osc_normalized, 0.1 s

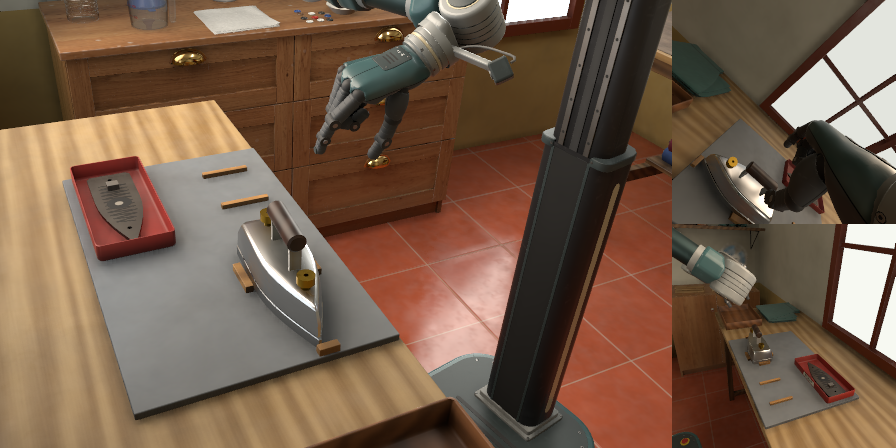R 446 -1 254, 29 -17 -94, 95 -10 31, 46, tips 15 5 124, 15 89 126, 6 43 74, -10 40 66, -21 39 59. Base. Camera 946 622 669, -51 -66 -55, -81 59 5

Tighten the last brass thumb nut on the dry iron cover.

done
